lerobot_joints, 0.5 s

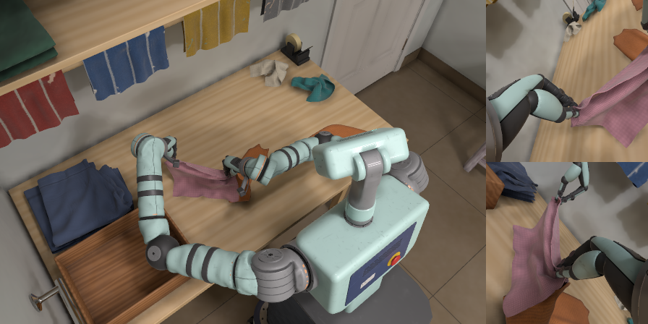R joints 71 13 -56 107 60 -130 118, 481 87 918, 21 3 -98, 97 14 21, 0, tips 13 33 106, 18 42 105, 3 40 106. L joints 66 50 -27 81 106 -93 9, 623 213 958, 1 -2 -100, -64 77 -2, 0, tips 13 -30 105, 18 -40 105, 3 -37 105. Torso joints 194. Base. Camera -114 496 2052, 44 -35 -83, -60 -80 2
{"right_j1.pos": 71.5, "right_j2.pos": 12.7, "right_j3.pos": -55.9, "right_j4.pos": 107.5, "right_j5.pos": 60.4, "right_j6.pos": -130.1, "right_j7.pos": 118.4, "right_grip.pos": 0, "right_thumb_x.pos": 13.3, "right_thumb_y.pos": 33.3, "right_thumb_z.pos": 105.9, "right_index_x.pos": 18.1, "right_index_y.pos": 41.7, "right_index_z.pos": 105.4, "right_middle_x.pos": 3.3, "right_middle_y.pos": 39.7, "right_middle_z.pos": 105.6, "left_j1.pos": 65.6, "left_j2.pos": 50.5, "left_j3.pos": -26.6, "left_j4.pos": 81.1, "left_j5.pos": 106.0, "left_j6.pos": -92.5, "left_j7.pos": 9.3, "left_grip.pos": 0, "left_thumb_x.pos": 13.5, "left_thumb_y.pos": -30.0, "left_thumb_z.pos": 105.4, "left_index_x.pos": 18.4, "left_index_y.pos": -40.3, "left_index_z.pos": 105.0, "left_middle_x.pos": 3.3, "left_middle_y.pos": -37.1, "left_middle_z.pos": 105.1, "t1.pos": 194.0, "forward.pos": 0.0, "left.pos": 0.0, "turn_left.pos": 0.0}

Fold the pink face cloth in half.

{"right_j1.pos": 68.8, "right_j2.pos": 17.3, "right_j3.pos": -60.1, "right_j4.pos": 107.8, "right_j5.pos": 51.5, "right_j6.pos": -120.0, "right_j7.pos": 114.6, "right_grip.pos": 0, "right_thumb_x.pos": 17.5, "right_thumb_y.pos": 72.0, "right_thumb_z.pos": 84.2, "right_index_x.pos": 14.7, "right_index_y.pos": 17.5, "right_index_z.pos": 91.7, "right_middle_x.pos": 5.1, "right_middle_y.pos": 27.7, "right_middle_z.pos": 97.5, "left_j1.pos": 65.0, "left_j2.pos": 45.2, "left_j3.pos": -28.3, "left_j4.pos": 76.8, "left_j5.pos": 98.9, "left_j6.pos": -87.4, "left_j7.pos": 6.7, "left_grip.pos": 0, "left_thumb_x.pos": 17.6, "left_thumb_y.pos": -67.5, "left_thumb_z.pos": 83.9, "left_index_x.pos": 14.5, "left_index_y.pos": -17.2, "left_index_z.pos": 91.2, "left_middle_x.pos": 5.1, "left_middle_y.pos": -25.9, "left_middle_z.pos": 97.8, "t1.pos": 194.0, "forward.pos": 0.0, "left.pos": 0.0, "turn_left.pos": 0.0}
